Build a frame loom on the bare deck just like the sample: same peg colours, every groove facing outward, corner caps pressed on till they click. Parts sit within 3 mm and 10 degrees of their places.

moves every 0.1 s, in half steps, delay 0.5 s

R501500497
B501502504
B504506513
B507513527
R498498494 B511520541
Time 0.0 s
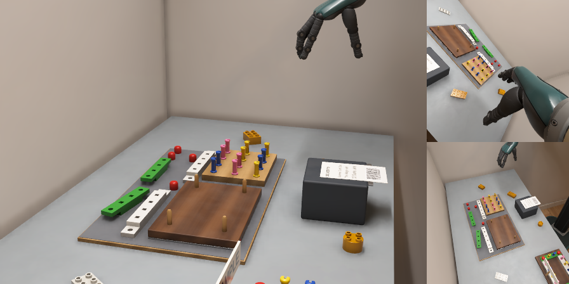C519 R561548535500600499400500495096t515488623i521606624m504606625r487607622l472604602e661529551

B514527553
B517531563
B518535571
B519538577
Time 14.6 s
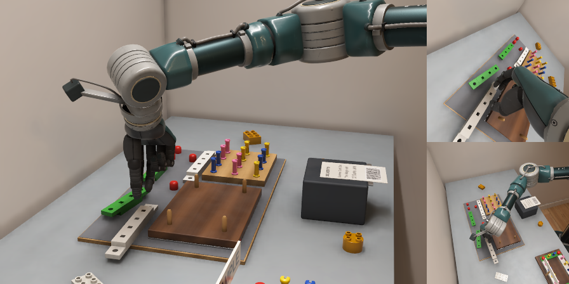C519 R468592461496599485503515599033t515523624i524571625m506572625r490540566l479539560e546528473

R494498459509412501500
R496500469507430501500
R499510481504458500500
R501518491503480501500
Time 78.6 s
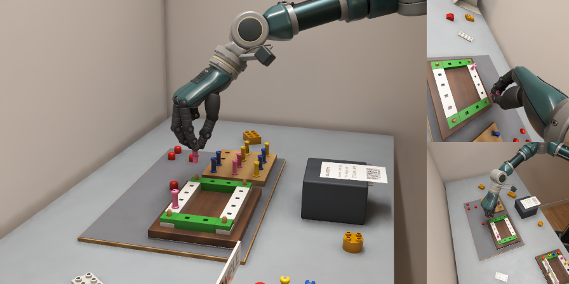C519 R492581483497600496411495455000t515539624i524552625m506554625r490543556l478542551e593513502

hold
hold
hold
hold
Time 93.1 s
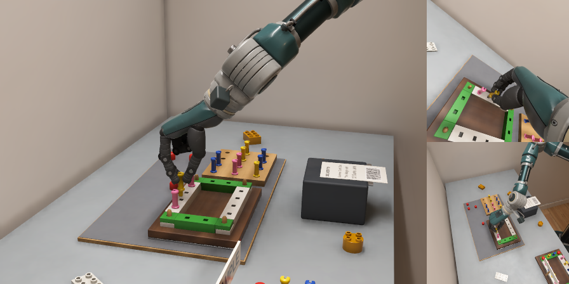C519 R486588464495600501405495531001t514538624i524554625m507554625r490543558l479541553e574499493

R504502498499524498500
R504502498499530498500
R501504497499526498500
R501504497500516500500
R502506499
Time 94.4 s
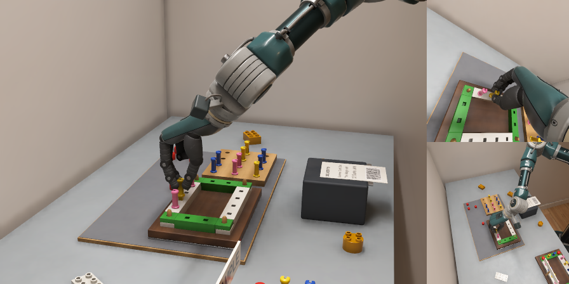C519 R486591464497600502414496551001t514538624i524554625m507554625r490543558l479541553e570503492

Rt502506498i499494498r500500499
hold
R502500499t501503499i499497499
Rt500499500i499500500m500499500r500500501
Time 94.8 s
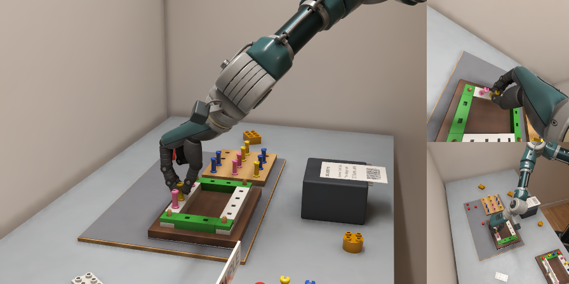C519 R486593464496600501414496551002t515538624i524555626m507554625r490542559l479541553e569504492

Rt500499500i500501500m500501500
Rt500498500i500502500m500502500
Rt500498500i500502500m500503500
Rt500497500i500503500m500504500
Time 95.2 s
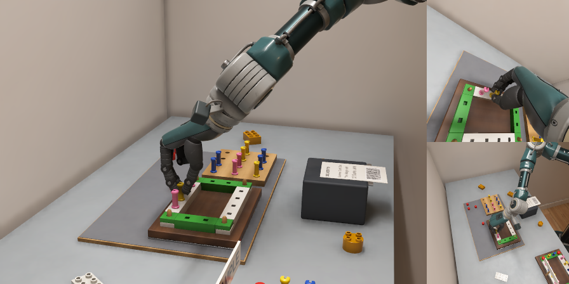C519 R486593464496600502414496551001t515538624i524555626m507554625r490542558l479541553e569504492

Rt500494500i500506500m500508500r500500502l500499502
Rr500500503
Rt500497500r500500503
Rr499500503l500500502
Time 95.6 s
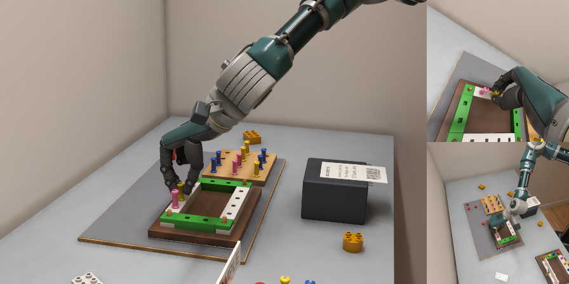C519 R486593464497600502414496551005t515536624i524557626m507555625r490542559l479541553e569504492

R502490499i500500499
R502474499r500500502l500500502
R505466502500506500500l500500502
R510470509500516500500r500499501
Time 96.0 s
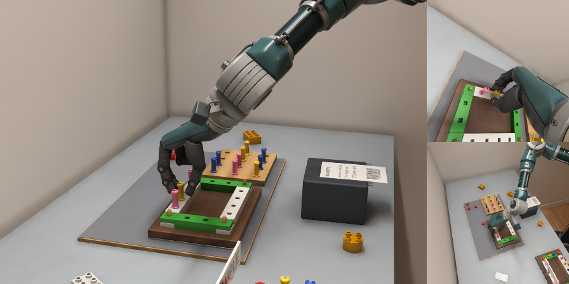C519 R486593464497600502414496551018t515530624i524563626m507563625r490542562l479540555e569504492

R519480525498536501500r500499501l500500502
R531490543498560501500r500499501
R542496558497582499500
R547500567497596499500r500500501l501499501e494518500
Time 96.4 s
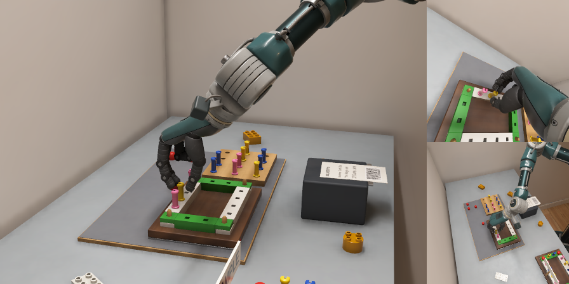C519 R486590464497600502415496552018t515530624i524563625m507564625r490541564l478540557e571502492

R550498572497604499500
R552498574498606501500
R552500574497608499500
R554500573497608499500
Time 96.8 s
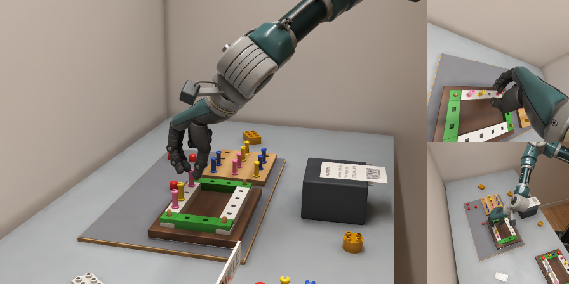C519 R491587471497600501434497575018t515530624i524563625m507564625r490540565l478540559e572502492

R553500575499606498500
R553498575499606498500
R552498574499606498500
R552498574499606498500
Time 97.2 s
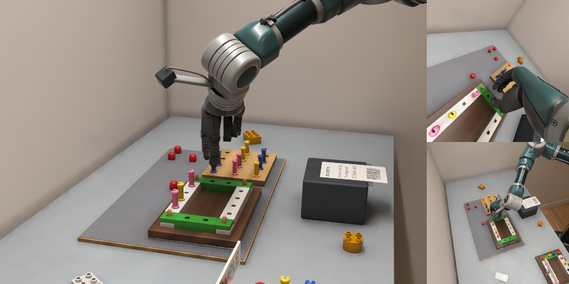C519 R501587486497600501501499600018t515530624i524563625m507564625r490540566l479539560e571504492

R552498574499606498500
R552498574499604498500e490520498
R548500564500594500500e491524499
R539504551500576500500
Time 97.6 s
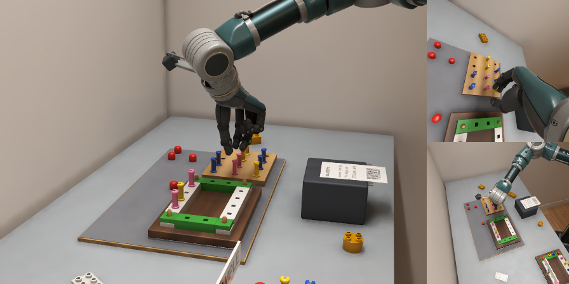C519 R511587501498600501569501572018t515530624i524563625m507564625r490540566l479539560e570505492

R527510534500552500500
R514522518500526500500
R506524504500510500500
hold
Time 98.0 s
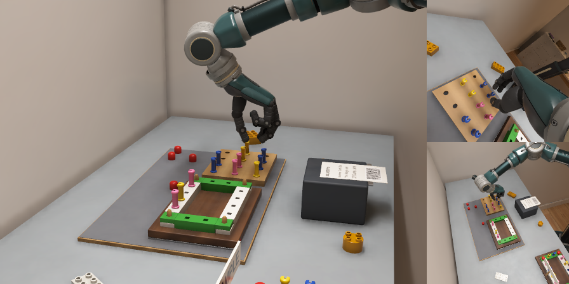C519 R522587516500600500600500506018t515530624i524563625m507564625r490540566l479539560e569507492

hold
hold
R504498498
R503506497500502500500
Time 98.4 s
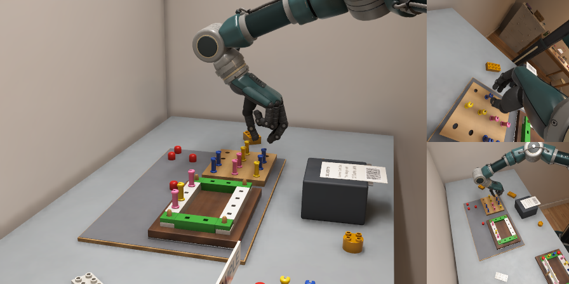C519 R526591523500600500597500474018t515530624i524563625m507564625r490540566l479539560e568510492

R504518494500506500500
R504526494500506500500
R503530497
R503522497
R503510497
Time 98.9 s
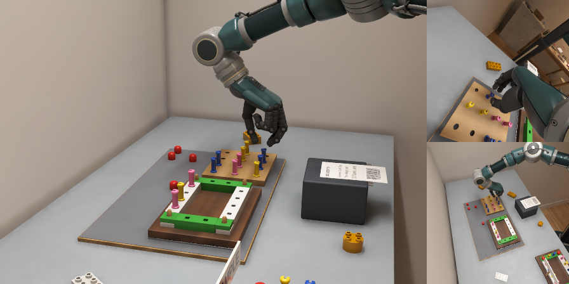C519 R526591523500600500596500473018t515530624i524563625m507564625r490540566l479539560e567511491

hold
hold
hold
hold
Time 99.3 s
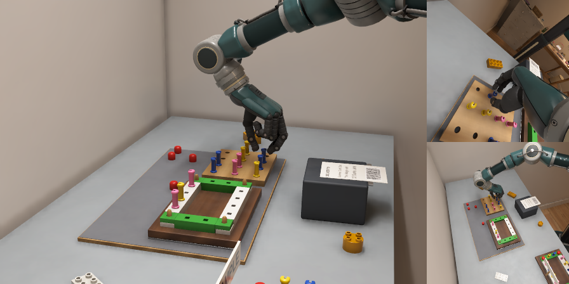C519 R526596522500600500596500470018t515530624i524563625m507564625r490540566l479539560e565513490

hold
R504498494
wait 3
Rt500505500i500496500m500495500
hold
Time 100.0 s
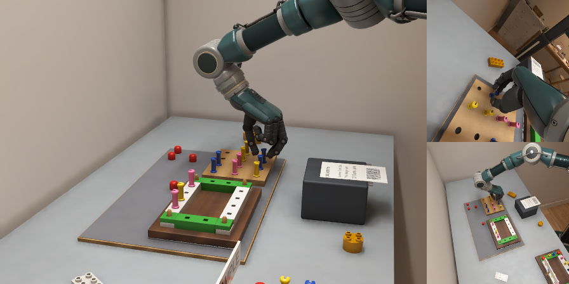C519 R526598522500600500596500471018t515530624i524563625m507564625r490540566l479539560e564514490

Rt500505500i500496500m500495500
Rt500504500i500496500m500495500
Rt500504500i500496500m500495500
Rt500504500i500496500m500495500
Rt500501500i499500500m500499500
